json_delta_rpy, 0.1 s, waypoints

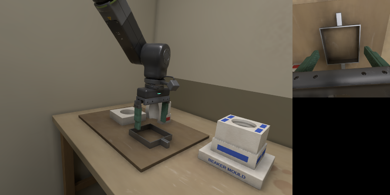R 597 52 71, 0 0 -100, -100 9 0, 110. Base. Camera 189 -298 289, 71 66 -24, 69 -72 7

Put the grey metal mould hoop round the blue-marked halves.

{"arm": {"position": {"x": -0.3, "y": 0.0, "z": -2.9}, "rotation": {"roll": 0.0, "pitch": 0.0, "yaw": 0.1}}, "base": {"forward": 0.5, "left": 0.2, "turn_left": -0.1}}
